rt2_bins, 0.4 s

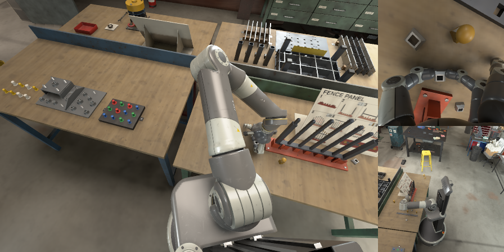R 371 -299 4, 5 -1 -100, 99 -14 5, 20, tips 0 -25 157, 30 116 164, 0 18 159, -30 114 166. Base. Head -10 58. Camera 8 145 888, 52 -9 -85, -17 -98 0

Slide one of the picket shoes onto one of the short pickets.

0 128 128 131 128 128 128 246 128 128 128 128 122 132 128 127 128 128 126 129 128 128 128 128 128
